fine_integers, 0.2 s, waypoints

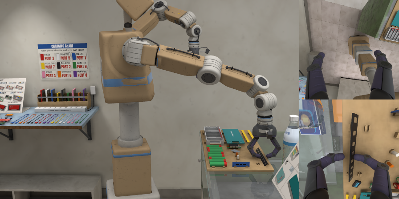R 501 -436 10, 0 0 -100, -97 24 0, 21, tips 0 -19 130, 0 19 131. L 396 218 267, 0 0 -100, 0 -100 0, 126, tips 0 75 146, 0 -74 147. Base. Camera -163 -1765 580, 15 97 -22, 99 -16 -3
50064,-43648,975,-19307,24723,-8,2106,0,-1897,13019,0,1869,13092,39612,21776,26736,-31399,2,31,12610,0,7457,14601,0,-7408,14653,0,0,0

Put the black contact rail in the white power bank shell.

49657,-43511,1005,-19294,24738,-99,895,0,-1197,13019,0,1482,13099,39601,21756,26739,-31405,0,17,12610,0,7458,14600,0,-7409,14653,53,19,14
